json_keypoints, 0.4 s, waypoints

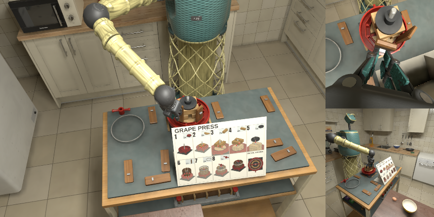R 761 -76 1076, -34 14 -93, 37 93 0, 15. Base. Camera 1598 35 2110, -64 -13 -76, -11 99 -8
{"arm": {"points": [802.4, -91.8, 1187.1, 754.8, -91.8, 1075.6, 767.8, -59.4, 1075.6]}, "base": [0.0, 0.0, 0.000]}

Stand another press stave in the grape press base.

{"arm": {"points": [801.0, -92.6, 1183.0, 755.2, -89.0, 1071.3, 765.3, -63.9, 1071.3]}, "base": [0.1, 0.0, 0.000]}
